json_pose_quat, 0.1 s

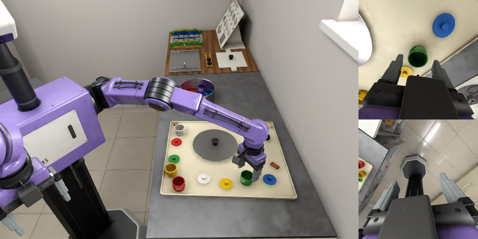R 401 -137 369, 0 0 -100, 0 -100 0, 94. L 594 471 69, 0 0 -100, 95 -30 0, 68. Base. Camera 840 -132 857, -54 54 -64, 74 67 -6
{"right": {"position": [0.401, -0.137, 0.369], "rotation": [0.000, -1.000, 0.000, 0.000], "gripper": 0.094}, "left": {"position": [0.594, 0.471, 0.069], "rotation": [0.001, -0.807, -0.591, -0.001], "gripper": 0.068}, "base": [0.000, 0.000, 0.000]}

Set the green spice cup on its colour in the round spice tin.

{"left": {"position": [0.594, 0.471, 0.060]}}
